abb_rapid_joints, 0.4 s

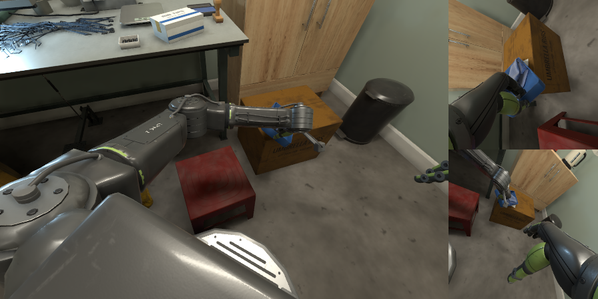R joints 100 84 -74 139 -89 75 -147, 344 -251 686, 0 1 -100, 91 41 0, 96, tips 15 -12 123, 21 106 124, 4 106 125, -13 107 122, -28 104 102. L joints 70 12 -84 74 32 -81 45, 590 63 454, 1 42 -91, -97 21 9, 0, tips 15 -41 124, 20 -54 125, 6 -52 126, -12 -50 122, -27 -51 109. Torso joints 23. Camera 86 33 983, 53 28 -80, 46 -89 0
T_ROB_R: MoveAbsJ [99.9,84.5,-74.0,138.8,-89.1,74.5,-147.0], vmax, fine, tool0;
T_ROB_R: g_MoveTo 96.0;
T_ROB_R: Set_thumb [14.9,-12.0,123.1];
T_ROB_R: Set_index [21.1,105.6,124.2];
T_ROB_R: Set_middle [3.9,106.3,125.3];
T_ROB_R: Set_ring [-12.5,106.7,121.6];
T_ROB_R: Set_little [-28.2,104.4,102.2];
T_ROB_L: MoveAbsJ [70.0,12.0,-84.4,74.1,31.9,-81.5,44.9], vmax, fine, tool0;
T_ROB_L: g_MoveTo 0.0;
T_ROB_L: Set_thumb [15.3,-41.1,124.3];
T_ROB_L: Set_index [20.5,-53.9,125.0];
T_ROB_L: Set_middle [6.1,-51.6,125.7];
T_ROB_L: Set_ring [-12.4,-50.0,122.0];
T_ROB_L: Set_little [-27.1,-51.3,108.7];
Set_torso [22.5];

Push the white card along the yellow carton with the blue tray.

T_ROB_R: MoveAbsJ [100.1,84.4,-73.8,138.6,-88.8,74.8,-147.0], vmax, fine, tool0;
T_ROB_L: MoveAbsJ [70.5,15.3,-85.7,79.5,32.4,-82.9,46.9], vmax, fine, tool0;
T_ROB_L: Set_thumb [11.6,-73.1,107.7];
T_ROB_L: Set_index [19.4,-30.9,112.6];
T_ROB_L: Set_middle [5.7,-37.5,116.6];
T_ROB_L: Set_ring [-11.8,-46.2,119.4];
T_ROB_L: Set_little [-27.0,-51.4,108.7];
Set_torso [20.9];
